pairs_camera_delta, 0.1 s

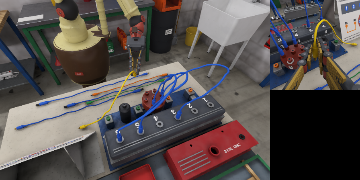R -1 -90 666, -5 96 -28, -100 -3 6, 13. Base. Camera 659, -2 -65 -76

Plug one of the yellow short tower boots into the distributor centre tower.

position x=+33 y=+18 z=-17 rotation rx=-10.0 ry=-6.1 rz=-7.7 grip=-13 | base forward=+0 left=+0 turn_left=+0.0
